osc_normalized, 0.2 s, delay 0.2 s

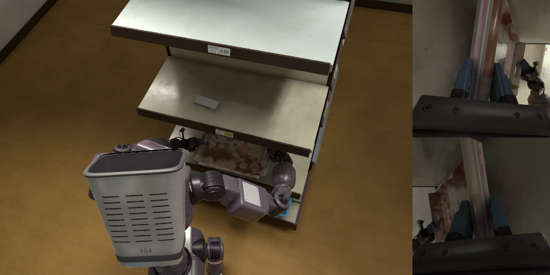R 672 -560 571, 79 32 -53, -22 -65 -73, 29. L 758 -142 568, 37 -81 -46, -20 -55 81, 29. Camera -509 -361 2459, 57 8 -82, -1 -99 -11

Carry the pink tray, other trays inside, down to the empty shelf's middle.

[0.030, 0.001, -0.062, 0.000, 0.000, 0.000, 0.99, 0.029, -0.003, -0.063, 0.000, 0.000, 0.000, 1.00]
